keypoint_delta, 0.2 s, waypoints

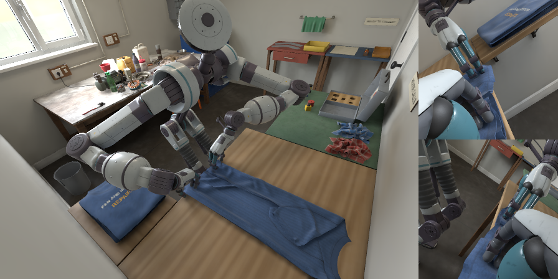R -162 774 579, 4 100 5, 59 -7 81, 44, tips 22 26 153, 30 90 155, 6 91 155. L -14 774 750, -6 100 -6, 59 8 80, 44, tips 21 -26 153, 30 -90 154, 6 -90 155. Base. Camera 797, -5 63 77, 100 8 0

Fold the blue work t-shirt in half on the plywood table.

R501503501509500512494500493t501511498i500492498m500496499 L498504497494499491506501508t500490499i500506500m500504499 B500500500
